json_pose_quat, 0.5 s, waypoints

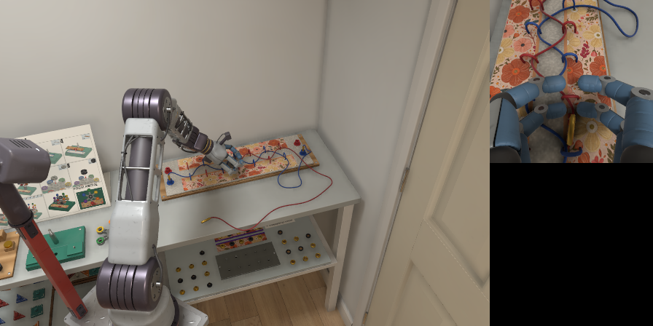R 954 119 42, 50 -50 -70, -70 -72 1, 12, tips 18 -13 131, 18 15 130, -18 14 131, -18 -14 131. Camera -12 -548 1082, 62 41 -66, 51 -86 -5
{"arm": {"position": [0.954, 0.119, 0.042], "rotation": [0.151, 0.856, -0.344, 0.355], "gripper": 0.012, "thumb": [0.018, -0.013, 0.131], "index": [0.018, 0.015, 0.130], "middle": [-0.018, 0.014, 0.131], "ring": [-0.018, -0.014, 0.131]}}

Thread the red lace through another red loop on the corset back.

{"arm": {"position": [0.952, 0.117, 0.036], "gripper": 0.000, "thumb": [0.018, -0.005, 0.131], "index": [0.018, 0.007, 0.131], "middle": [-0.018, 0.004, 0.131], "ring": [-0.018, -0.005, 0.131]}}
